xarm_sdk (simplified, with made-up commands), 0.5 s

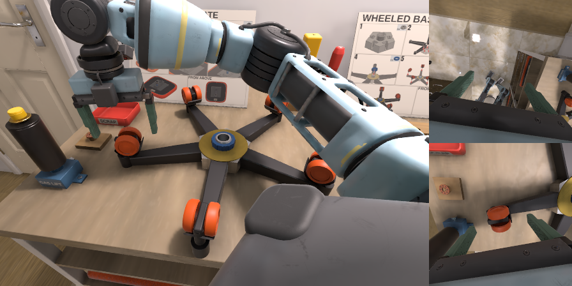R 572 -226 105, -1 2 -100, -71 -71 0, 110. L 503 265 274, 0 0 -100, 44 -90 1, 110. Base. Head -52 40. Camera 206 -67 365, 47 -60 -65, -79 -62 0
right.set_servo_cartesian([572.1, -226.2, 104.9, -179.9, 1.1, -44.9])
right.set_gripper_position(850)
left.set_servo_cartesian([502.8, 264.9, 274.4, 179.7, 0.0, 25.8])
left.set_gripper_position(850)
base.move(0.0, 0.0, 0.0)
head.move(-52.0, 40.4)

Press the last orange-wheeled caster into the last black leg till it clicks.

right.set_servo_cartesian([487.3, -219.0, 194.7, -179.6, 0.9, -25.6])
left.set_servo_cartesian([502.4, 264.4, 274.8, 179.7, -0.1, 25.8])
